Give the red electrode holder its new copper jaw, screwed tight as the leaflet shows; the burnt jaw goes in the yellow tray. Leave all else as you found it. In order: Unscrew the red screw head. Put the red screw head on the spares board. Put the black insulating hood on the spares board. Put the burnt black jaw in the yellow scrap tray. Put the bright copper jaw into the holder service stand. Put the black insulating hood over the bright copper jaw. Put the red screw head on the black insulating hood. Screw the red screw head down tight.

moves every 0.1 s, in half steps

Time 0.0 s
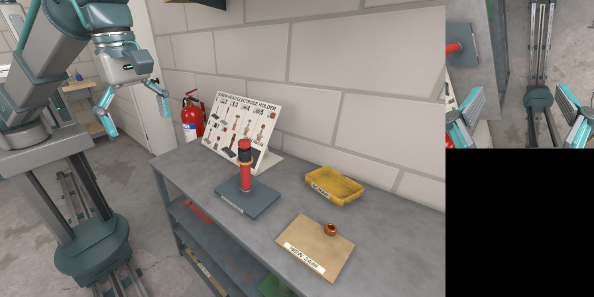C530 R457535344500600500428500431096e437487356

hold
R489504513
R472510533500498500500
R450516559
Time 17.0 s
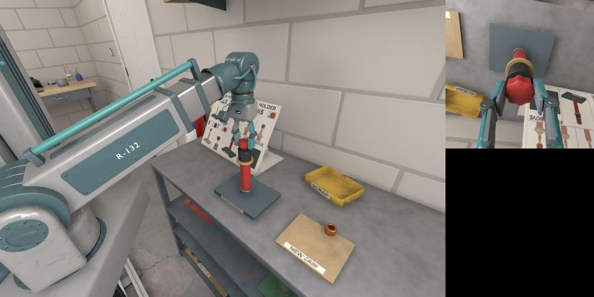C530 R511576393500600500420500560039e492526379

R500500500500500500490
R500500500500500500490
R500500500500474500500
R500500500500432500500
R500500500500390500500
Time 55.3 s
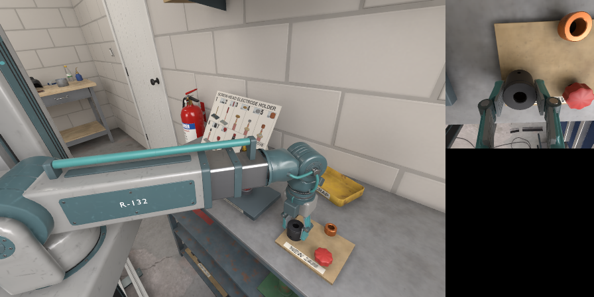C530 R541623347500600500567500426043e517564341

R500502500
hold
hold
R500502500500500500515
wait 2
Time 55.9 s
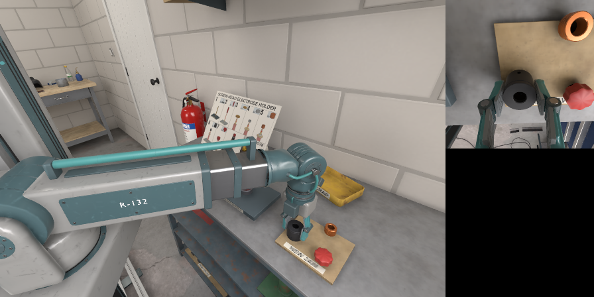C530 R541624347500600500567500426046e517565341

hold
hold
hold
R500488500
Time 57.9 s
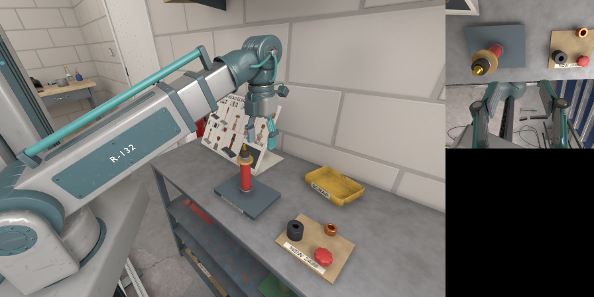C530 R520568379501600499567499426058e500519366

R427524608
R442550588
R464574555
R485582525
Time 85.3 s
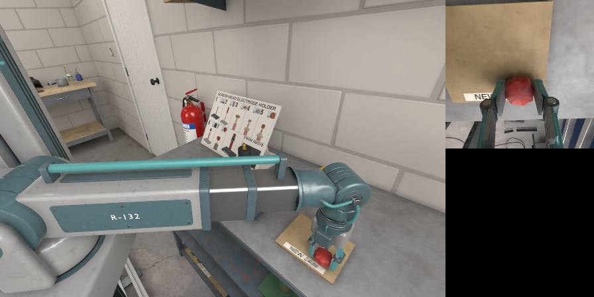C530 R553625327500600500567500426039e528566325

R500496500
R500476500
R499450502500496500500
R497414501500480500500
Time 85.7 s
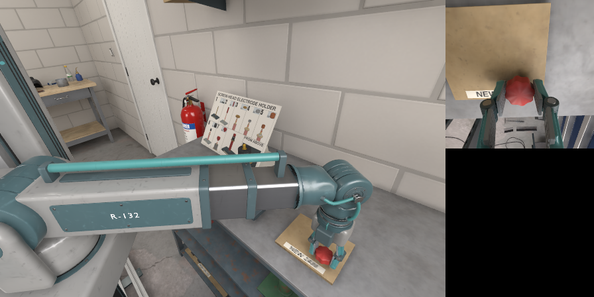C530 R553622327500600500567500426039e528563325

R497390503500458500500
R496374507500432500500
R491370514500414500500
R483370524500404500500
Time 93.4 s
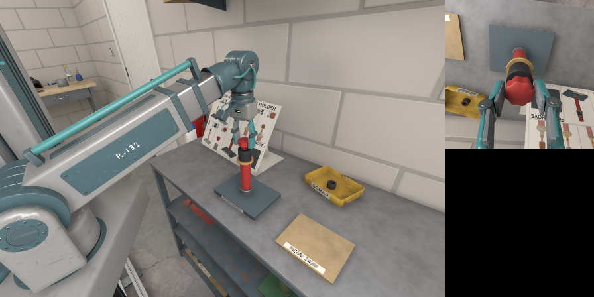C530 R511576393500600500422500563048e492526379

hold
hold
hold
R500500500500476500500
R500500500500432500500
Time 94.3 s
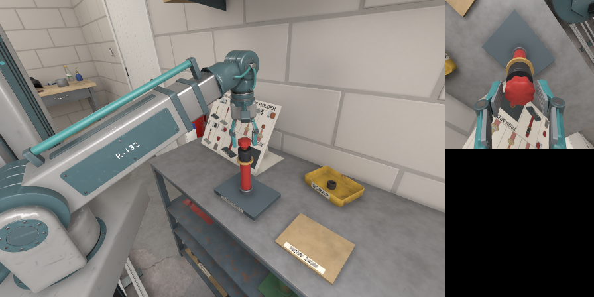C530 R511575393500600500401500488050e492526379

R500500500500358500500
R500500500500356500500
R500500500500356500500
R500500500500356500500
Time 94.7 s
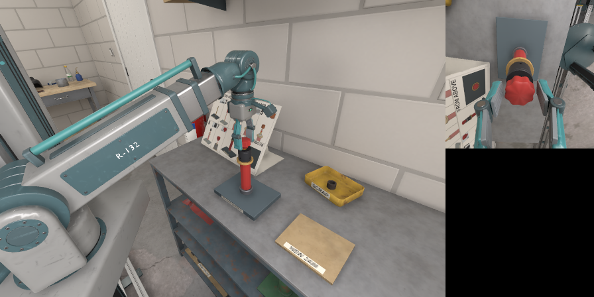C530 R511575393500600500442500419050e492526379

R500500500500358500500
R500500500500358500500
R500500500500358500500
R500500500500356500500
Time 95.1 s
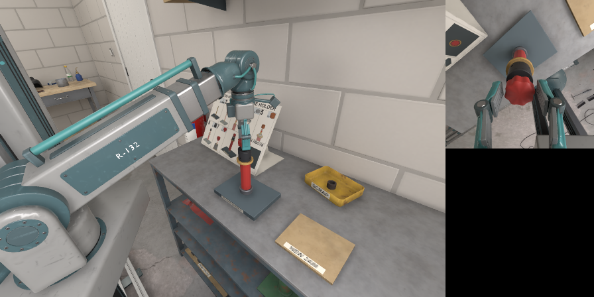C530 R511575393500600500519500402050e492526379

R500500500500356500500
R500500500500356500500
R500500500500358500500
R500500500500358500500
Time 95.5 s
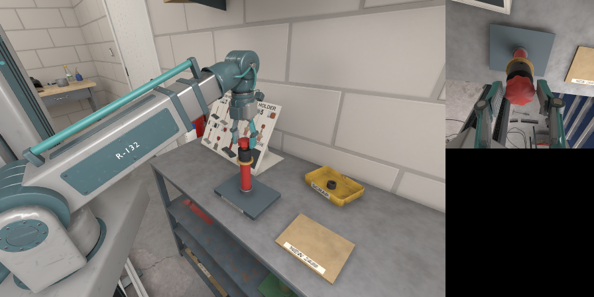C530 R511575393500600500585500448050e492526379

R500500500500358500500
R500500500500356500500
R500500500500356500500
R500500500500356500500
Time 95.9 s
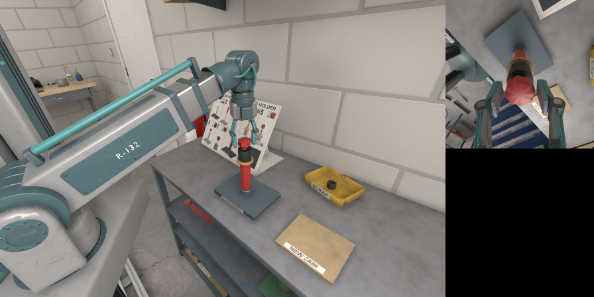C530 R511575393500600500596500527050e492526379

R500500500500358500500
R500500500502358501500
R500500500502358501500
R500500500502356501500
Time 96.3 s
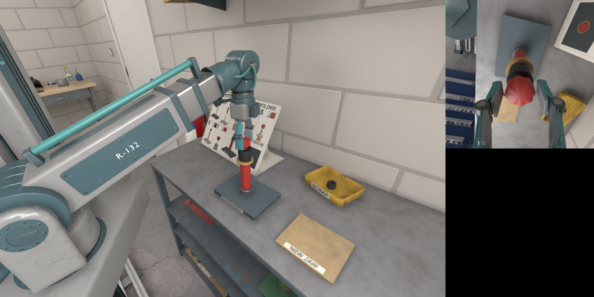C530 R511575393499600500546500589050e492526379

R500500500501356498500
R500500500501356498500
R500500500500382500500
R500500500500426500500
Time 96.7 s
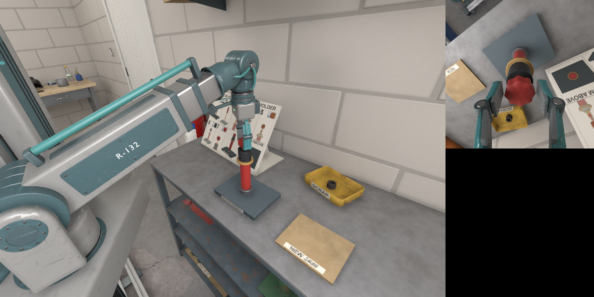C530 R511575393500600500472500596050e492526379

hold
hold
R500500500500498500500
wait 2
R500500500500500500460
R500500500500500500460
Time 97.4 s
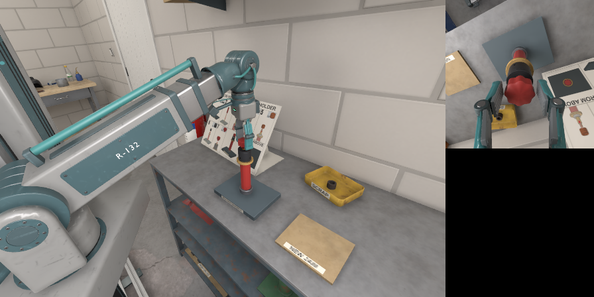C530 R511575393500600500464500593050e492526379

R500500500500500500460
hold
R500500500500500500460
R500500500500500500490
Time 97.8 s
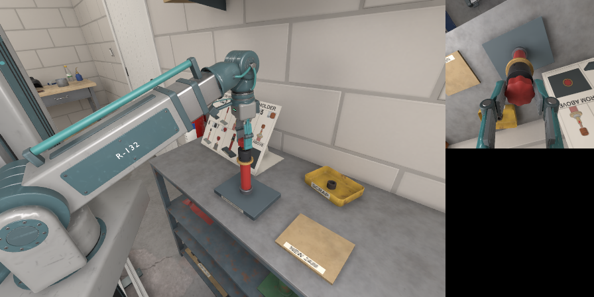C530 R511575393500600500464500593039e492526379

R500500500500508500490
R500500500500546500490
R500500500500590500500
R500500500500624500500
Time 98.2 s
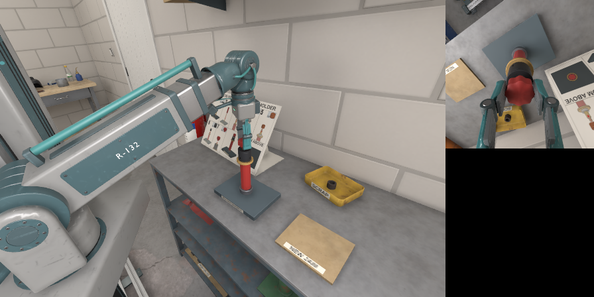C530 R511575393500600500484500599039e492526379

R500500500500638500500
R500500500500642500500
R500500500500644500500
R500500500500644500500
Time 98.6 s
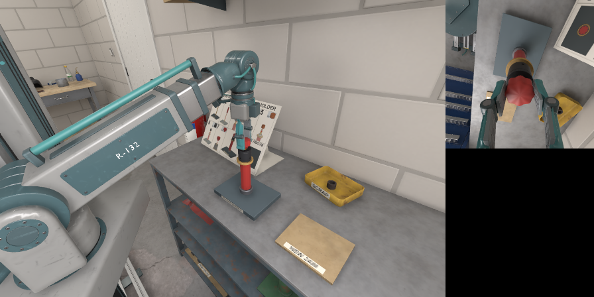C530 R511575393500600500559500580039e492526379

R500500500500644500500
R500500500500644500500
R500500500500644500500
R500500500500642500500
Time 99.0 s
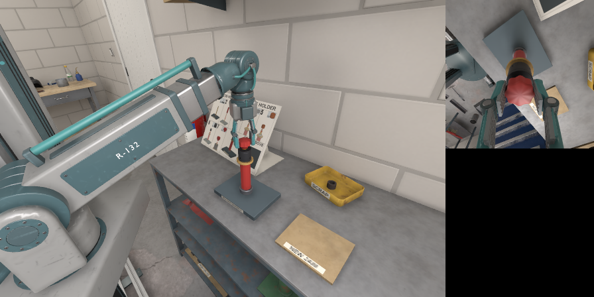C530 R511575393500600500599500511039e492526379

R500500500500642500500
R500500500500642500500
R500500500500644500500
R500500500500644500500
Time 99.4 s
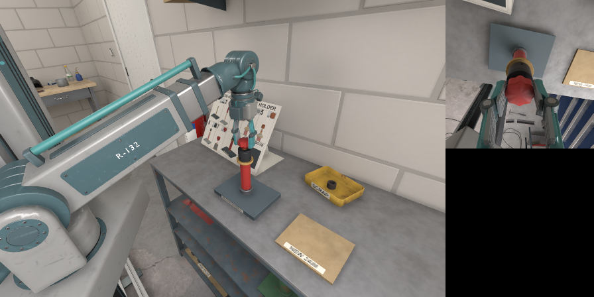C530 R511576393500600500576500435039e492526379

R498500499500644500500
R498500499500644500500
R498500499500644500500
R498500499500644500500
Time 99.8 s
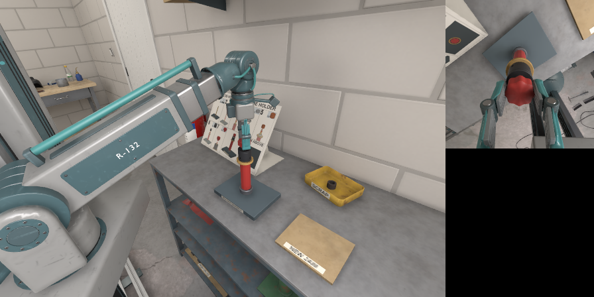C530 R511576393500600500503500400039e492526379

R498500499500642500500
R498500499500642500500
R500500500500642500500
R500500500500644500500
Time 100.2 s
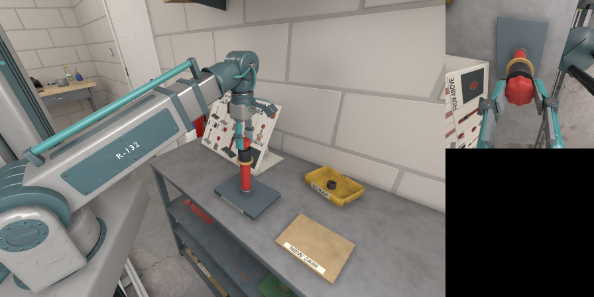C530 R511576393500600500429500429039e492526379

R500500500500644500500
R500500500500644500500
R500500500500644500500
R500500500500644500500
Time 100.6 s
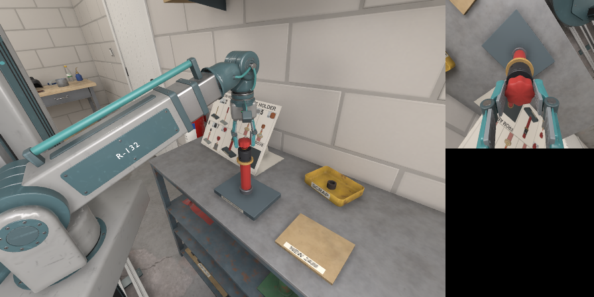C530 R511576393500600500400500504039e492526379

R500500500500636500500
R500500500500598500500
hold
hold
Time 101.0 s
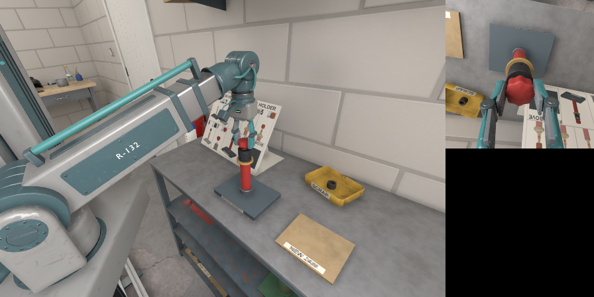C530 R511576393500600500421500562039e492526379

R500500500500504500500
hold
hold
R500500500500500500511
hold
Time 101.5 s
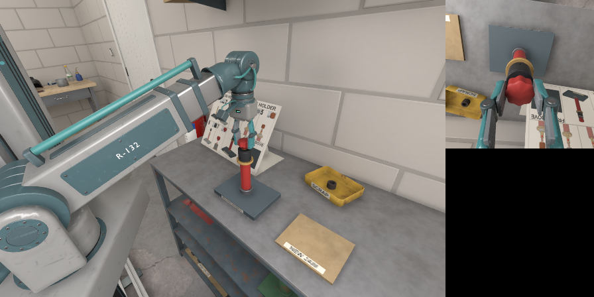C530 R511576393500600500422500563039e492526379

hold
hold
hold
hold
R500500500500476500500
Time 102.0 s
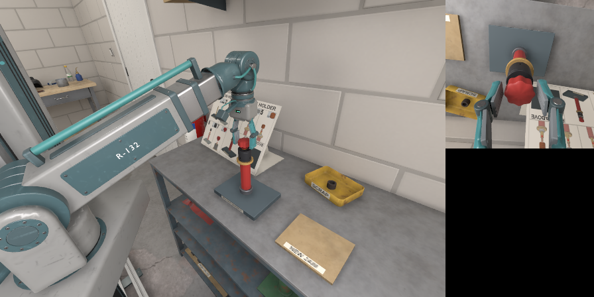C530 R511576393500600500422500563050e492526379

R500500500500432500500
R500500500500390500500
R500500500500366500500
R500500500500360500500
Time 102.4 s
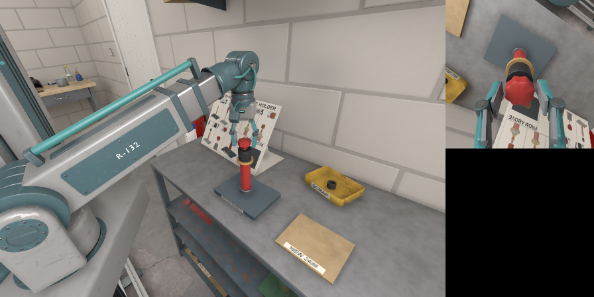C530 R511576393500600500402500518050e492526379

R500500500500358500500
R500500500500358500500
R500500500500356500500
R500500500500356500500
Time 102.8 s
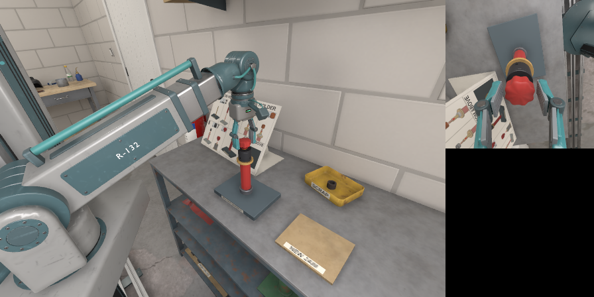C530 R511576393500600500419500441050e492526379

R500500500500356500500
R500500500500358500500
R500500500500358500500
R500500500500358500500
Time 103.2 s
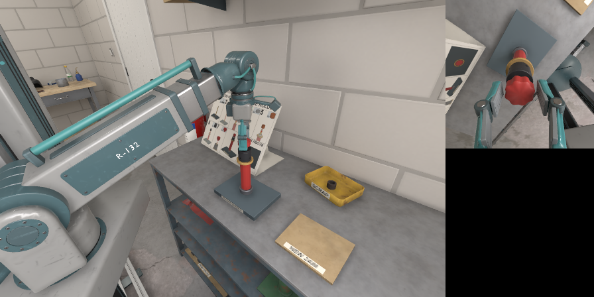C530 R511576393500600500489500401050e492526379

R500500500500356500500
R500500500500356500500
R500500500500356500500
R500500500500358500500
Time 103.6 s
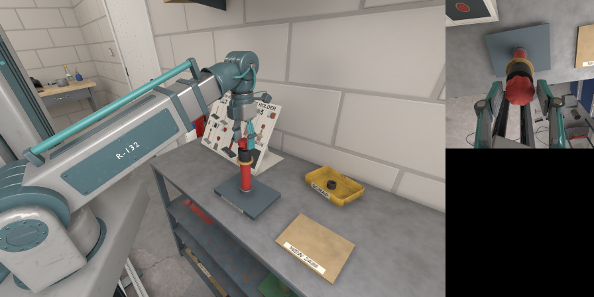C530 R511576393500600500565500424050e492526379

R500500500500358500500
R500500500500358500500
R500500500500356500500
R500500500500356500500
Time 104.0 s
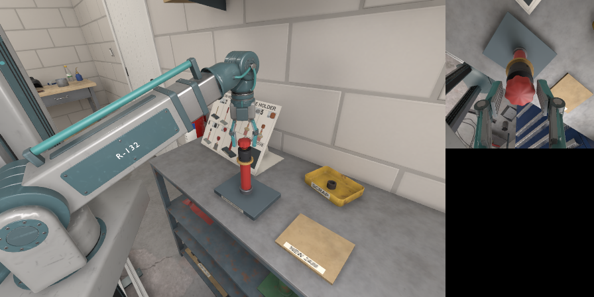C530 R511576393500600500600500496050e492526379

R500500500500356500500
R500500500500358500500
R500500500500358500500
R500500500500358500500
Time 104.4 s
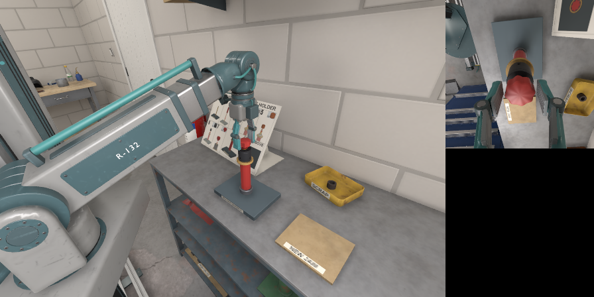C530 R511576393500600500571500571050e492526379

R500500500501356498500
R500500500501356498500
R500500500500356500500
R500500500500382500500
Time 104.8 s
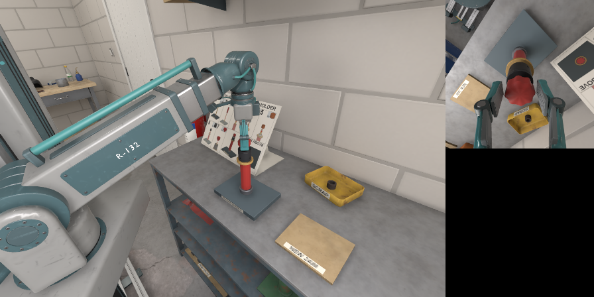C530 R511576393500600500496500600050e492526379

R500500500500426500500
hold
hold
hold
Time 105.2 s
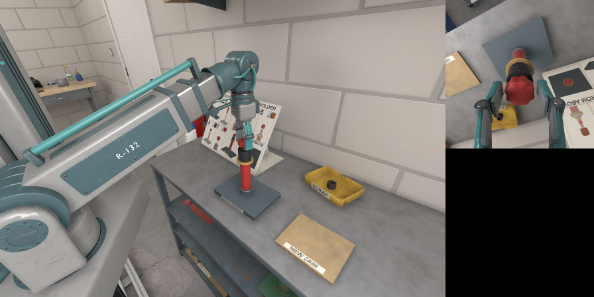C530 R511576393500600500464500593050e492526379

hold
R500500500500500500460
R500500500500500500460
R500500500500500500460
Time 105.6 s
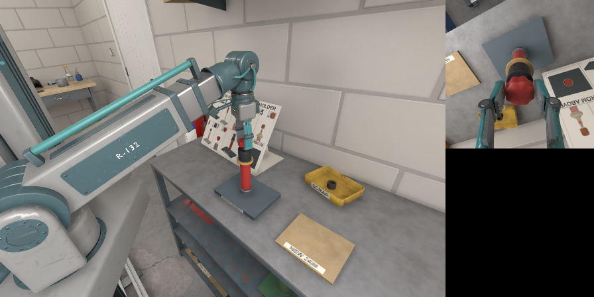C530 R511576393500600500464500593040e492526379

R500500500500500500460
R500500500500500500490
R500500500500500500490
R500500500500508500490
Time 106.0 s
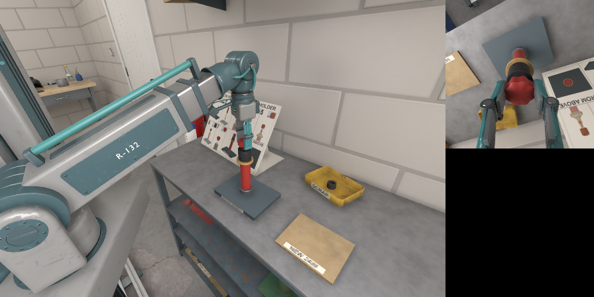C530 R511576393500600500464500593039e492526379

R500500500500546500500
R500500500500590500500
R500500500500624500500
R500500500500638500500
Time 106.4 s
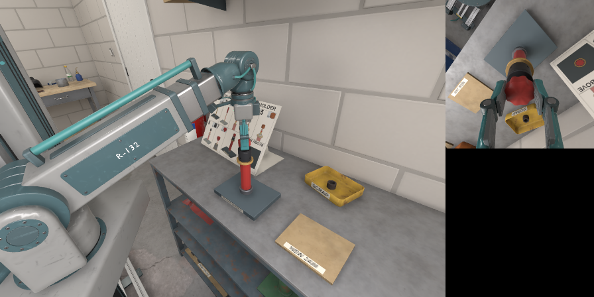C530 R511576393500600500513500599039e492526379

R500500500500642500500
R500500500500644500500
R500500500500644500500
R500500500500644500500
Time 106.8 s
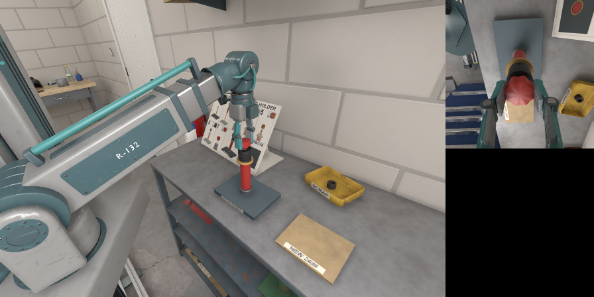C530 R511576393500600500582500558039e492526379

R500500500500642500500
R500500500500642500500
R500500500500642500500
R500500500500644500500
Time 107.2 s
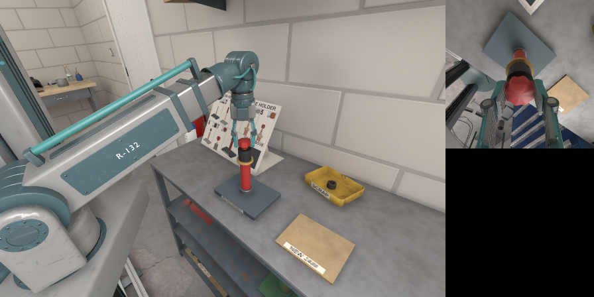C530 R511576393500600500598500480039e492526379

R500500500500644500500
R498500499500644500500
R498500499500644500500
R498500499500642500500
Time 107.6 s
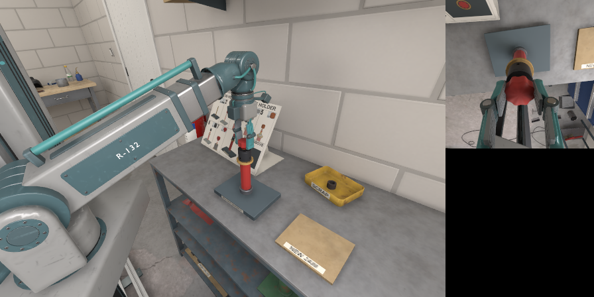C530 R511576393500600500552500414039e492526379

R498500499500642500500
R498500499500642500500
R498500499500644500500
R498500499500644500500
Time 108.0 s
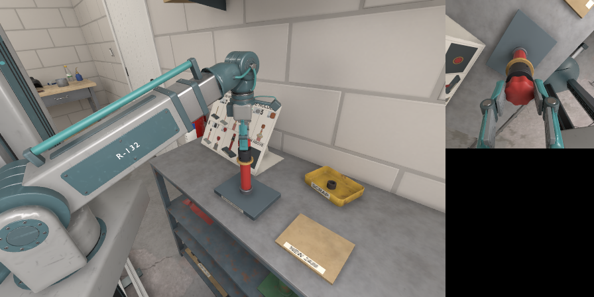C530 R511576393500600500473500404039e492526379

R498500499500644500500
R498500499500644500500
R498500499500644500500
R498500499500644500500
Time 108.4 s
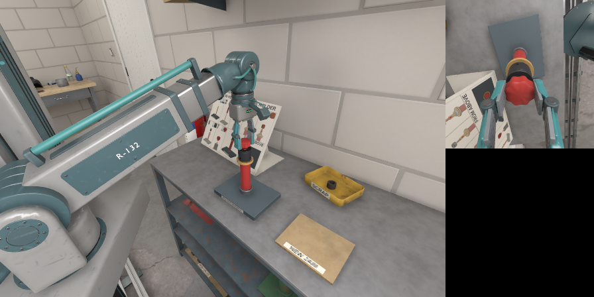C530 R511576393500600500411500455039e492526379

R500500500500642500500
R500500500500642500500
R500500500500642500500
R500500500500636500500
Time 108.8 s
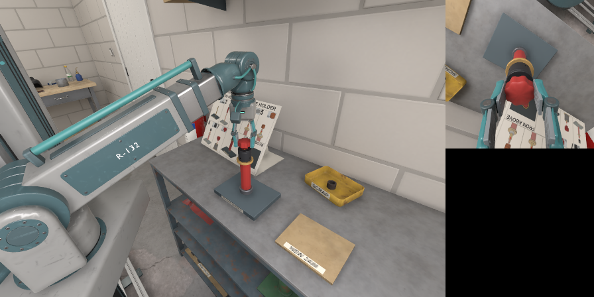C530 R511576393500600500406500534039e492526379

R500500500500598500500
R500500500500554500500
hold
hold
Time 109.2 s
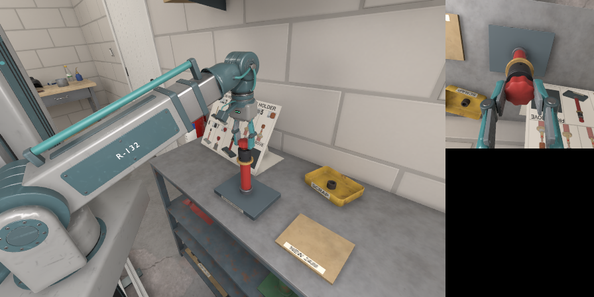C530 R511576393500600500422500563039e492526379

hold
hold
R500500500500500500511
hold
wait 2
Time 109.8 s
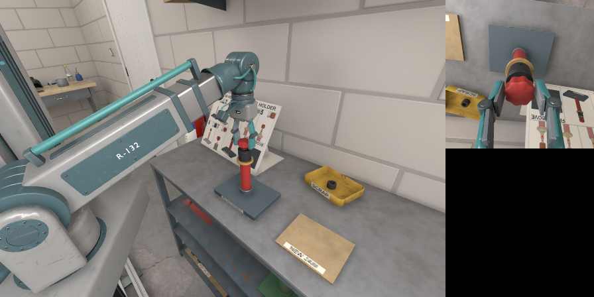C530 R511576393500600500422500563049e492526379

hold
hold
R500500500500476500500
R500500500500432500500
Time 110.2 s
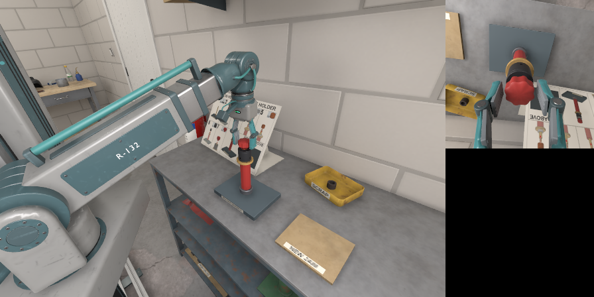C530 R511576393500600500419500558050e492526379

R500500500500390500500
R500500500500366500500
R500500500500360500500
R500500500500358500500
